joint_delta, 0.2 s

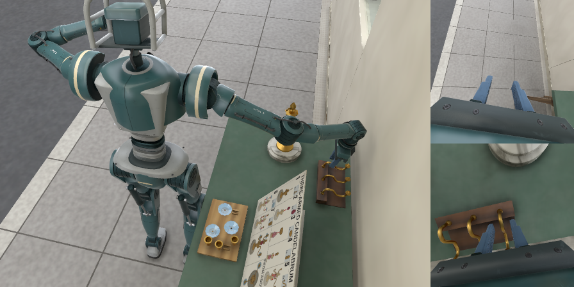R joints -20 70 21 38 -95 83 -149, 173 -738 75, 1 18 -98, 100 0 1, 34. L joints 87 65 -71 133 -110 84 59, 441 218 367, 58 -9 -81, -15 -99 0, 43. Torso joints 489. Base. Camera -826 -481 1254, 63 16 -76, 23 -97 -2

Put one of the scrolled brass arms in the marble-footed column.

R538489461482488482494500 B500500500
